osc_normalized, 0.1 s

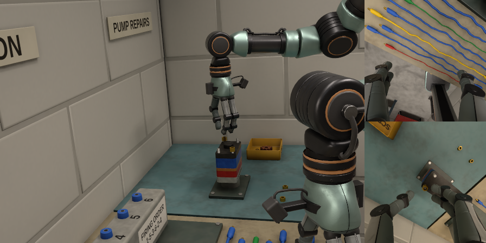R 481 -486 170, 0 0 -100, -25 97 0, 34, tips 0 -31 146, 12 20 147, -12 20 147. L 545 237 163, 0 0 -100, 0 -100 0, 126, tips 0 75 145, 12 -74 147, -12 -74 147. Base. Camera 789 687 521, -15 -95 -26, -98 18 -8

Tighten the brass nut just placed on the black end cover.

[-0.003, 0.002, -0.003, 0.002, 0.004, 0.158, 0.70, 0.000, 0.032, 0.000, 0.000, 0.000, 0.000, 0.000, 0.000, 0.000, 0.000, 0.000, 0.000, 0.000, 0.000, 0.000, -1.00, 0.000, 0.000, 0.000, 0.000, 0.000, 0.000, 0.000, 0.000, 0.000, 0.000, 0.000, 0.000]
